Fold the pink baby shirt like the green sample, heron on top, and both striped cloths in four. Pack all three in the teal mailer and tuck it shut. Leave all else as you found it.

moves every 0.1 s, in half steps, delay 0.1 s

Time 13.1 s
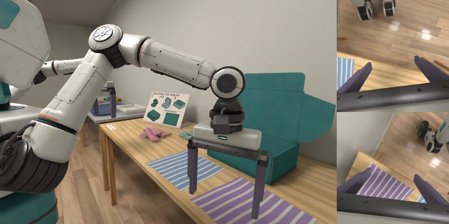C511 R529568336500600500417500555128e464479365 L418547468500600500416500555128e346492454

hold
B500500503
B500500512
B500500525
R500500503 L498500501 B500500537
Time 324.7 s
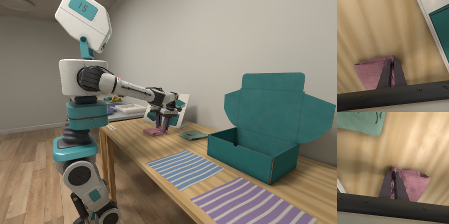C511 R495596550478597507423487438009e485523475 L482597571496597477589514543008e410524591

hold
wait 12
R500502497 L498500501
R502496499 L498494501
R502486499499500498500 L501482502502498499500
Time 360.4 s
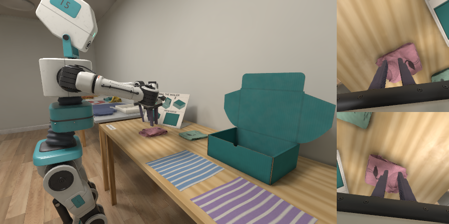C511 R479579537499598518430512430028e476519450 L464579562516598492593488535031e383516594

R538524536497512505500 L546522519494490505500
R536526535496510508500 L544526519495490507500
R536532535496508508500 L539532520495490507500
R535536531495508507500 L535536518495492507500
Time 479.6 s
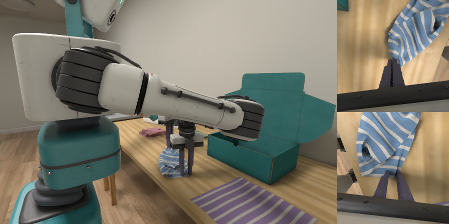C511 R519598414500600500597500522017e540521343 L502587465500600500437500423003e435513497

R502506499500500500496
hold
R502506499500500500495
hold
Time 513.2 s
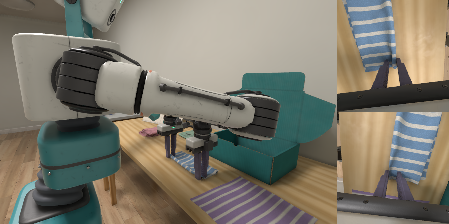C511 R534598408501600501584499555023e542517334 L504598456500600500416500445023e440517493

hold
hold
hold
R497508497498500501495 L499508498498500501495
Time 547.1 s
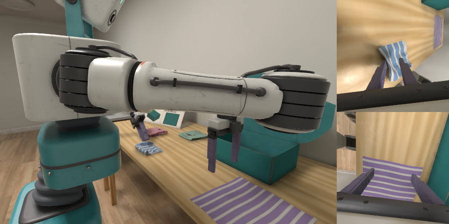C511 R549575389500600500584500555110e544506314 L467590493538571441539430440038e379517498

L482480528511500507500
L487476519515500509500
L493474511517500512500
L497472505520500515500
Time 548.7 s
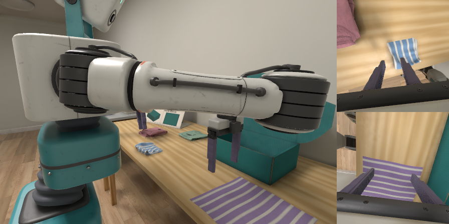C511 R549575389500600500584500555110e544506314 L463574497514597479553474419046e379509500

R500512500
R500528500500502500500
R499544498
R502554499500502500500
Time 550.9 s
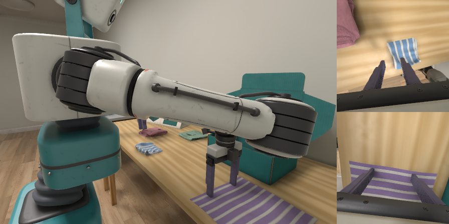C511 R549598389500600500586500551110e542517315 L463574497514597479553474419046e379509500

hold
hold
hold
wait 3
R497502505
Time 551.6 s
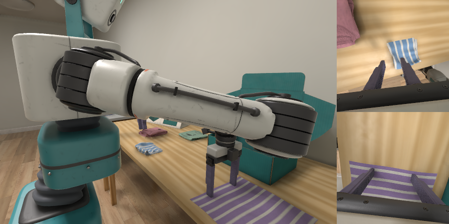C511 R549598389500600500586500551110e542517315 L463574497514597479553474419046e379509500

R493502511
R484502521
R475504533500498500500
R472504541
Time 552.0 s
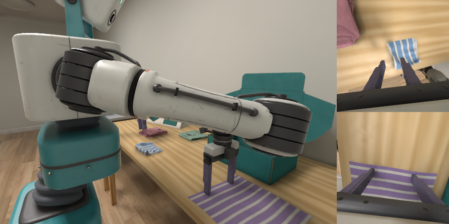C511 R546598394500600500586500552110e543518320 L463574497514597479553474419046e379509500

R470504542
R470504542
R470504540
R470504540500498500500
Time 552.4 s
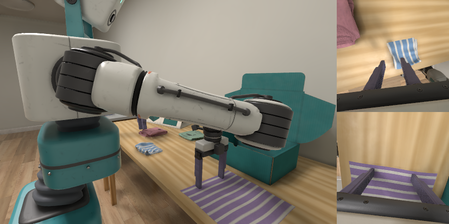C511 R540598403500600500585500552110e542519329 L463574497514597479553474419046e379509500

R470504542
R470504542
R472504541
R472504541
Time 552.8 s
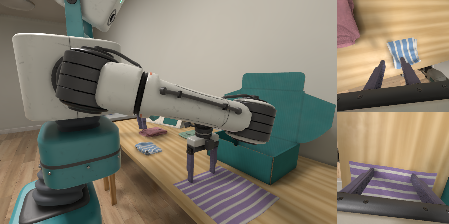C511 R533598412500600500585500553110e541520338 L463574497514597479553474419046e379509500

R470506542500498500500
R470506542
R470504540
R470504540
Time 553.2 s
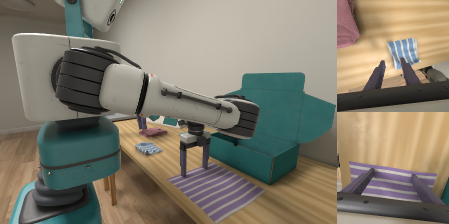C511 R527598421500600500585500553110e538521348 L463574497514597479553474419046e379509500

R472506541
R470506542500498500500
R470506542
R470506542
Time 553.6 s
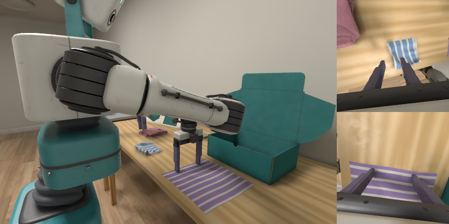C511 R521598431500600500584500554110e534521358 L463574497514597479553474419046e379509500

R472504541
R472504541
R470504542502498499500
R470506542
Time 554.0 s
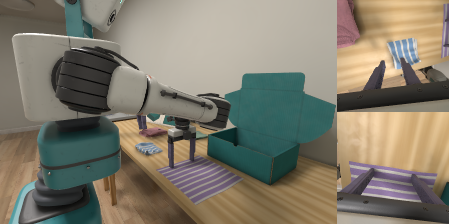C511 R515598440501600500584500555110e528521367 L463574497514597479553474419046e379509500

R472506541
R477504532
R486504521
R496504511
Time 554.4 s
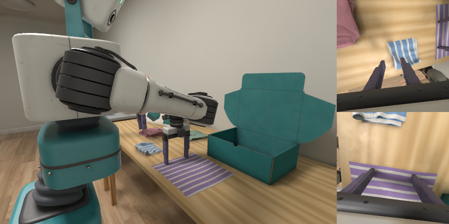C511 R510598447500600500584500555110e523521374 L463574497514597479553474419046e379509500

R498504504
hold
hold
R503498500 L501500502502504499500
R503488497500500500494 L504500502503510500500
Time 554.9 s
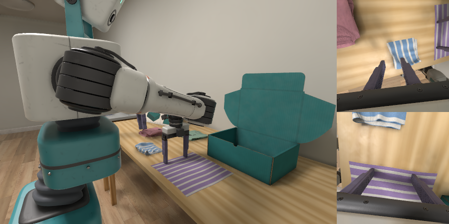C511 R510598447500600500584500555110e523521374 L463574497514597479552474419046e379509500

R505472496 L509500498506518501500
R506460492501500502495 L513500497509526498505
R508464488 L515500496509530498500
R510474487500500500493 L516500492510530500500
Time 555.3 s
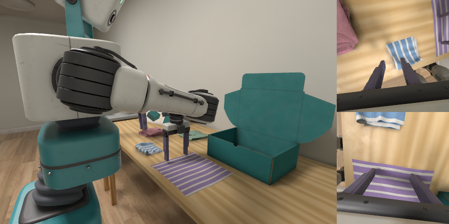C511 R511592446500600500584500555104e526518372 L465574497512598481538478410046e383512501

R512480483 L520502489510530500500
R515482477500500500488 L520502486509530498500
R520486474 L524502483507530499500
R520488471500500500483 L526502478507530499500
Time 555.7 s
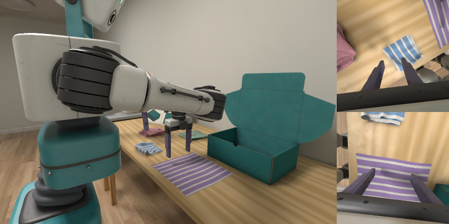C511 R514587441500600501584500555105e530516367 L470574494509599486516484403051e390515502

R522488467 L528502477507530499500
R523490465498500501478 L527502473507530499500
R525492464 L530500470507530499500
R525492464500500500495 L532502469507530499500
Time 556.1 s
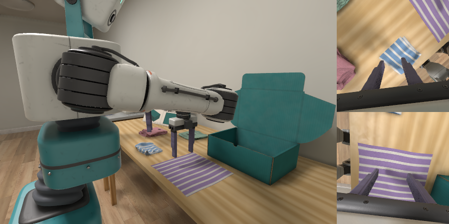C511 R519585434500600500584500555083e535515359 L476574488507599490493490401051e398518502

R526492463 L533502468506530501500
R526494463499500498496 L533502468506530501505
R525496464 L532504466506530501500
R523496465500500500494 L532504466506530501500
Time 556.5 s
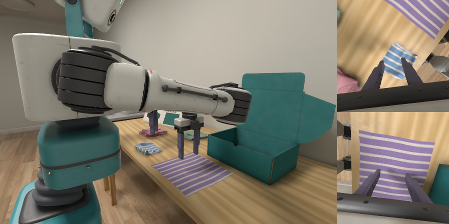C511 R524583426501600501584499555074e539514351 L483575481504600493470495405051e409521501

R525496464 L535504464506532501500
R525498464498500501495 L537504460506532501500
R526500463 L539506456504532502500
R526500463 L540506454504534502500
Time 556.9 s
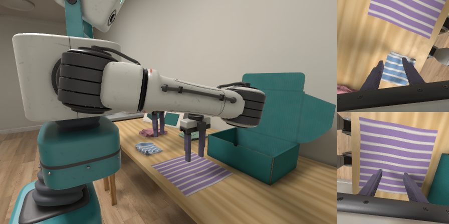C511 R530583418500600500584500555063e542513342 L491576472502600497448498415056e421524499

R526498463 L540508451504534502500
R526498463500500500493 L544510449504532502500
R525500464 L544512449503528500500
R522502467 L542514447502526499500
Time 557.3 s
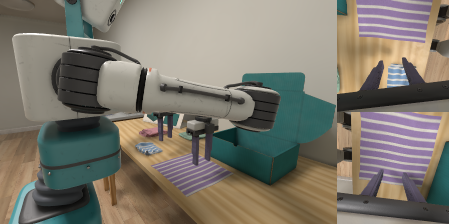C511 R535582409500600501584500555056e543513333 L500578461500600499428499431056e435525493

R520506471 L539522447500524500500
R518512475 L539526450500520500500
R512512483 L531524462500512500500
R507508489 L518516475499506498500
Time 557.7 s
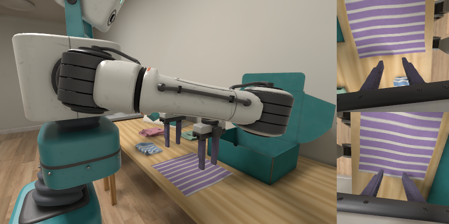C511 R540584403500600501584500555056e544513327 L508582450499600500417499444056e445527487

R502504496 L507508489500504497500
hold
L500500500500500500500
hold
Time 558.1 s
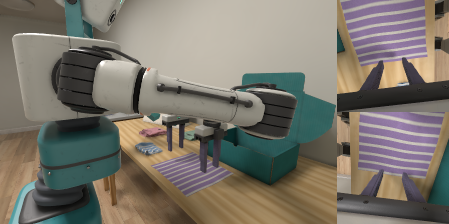C511 R540585402500600500584500555056e544514327 L510584448500600500416500446056e446528486

R500504500 L500504500
R500520500 L503520500
R502536499 L504540499
R503544500500502500500 L504548499
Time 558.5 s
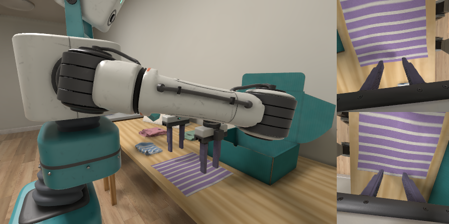C511 R540587402500600500584500555056e543514327 L510586448500600500416500446056e446528486

R503542500 L504544499500498500500
R502526499 L502526499
hold
L500500500
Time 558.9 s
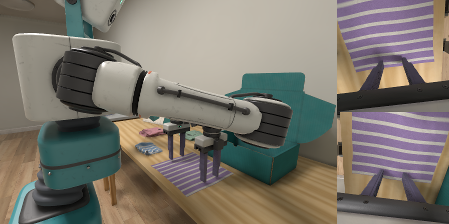C511 R541595402500600500584500554056e543518327 L511595448500600500417500445056e445532484

hold
hold
R500502500 L501504502
R498506501 L501506502
R498510501 L500508500
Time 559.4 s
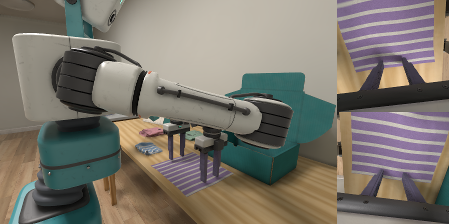C511 R541595402500600500584500554056e542518327 L511595448500600500417500445056e445532484

R500510500 L500510500
R500510500 L500512500
R500510500 L500512500499502498500
R500510500 L500512500
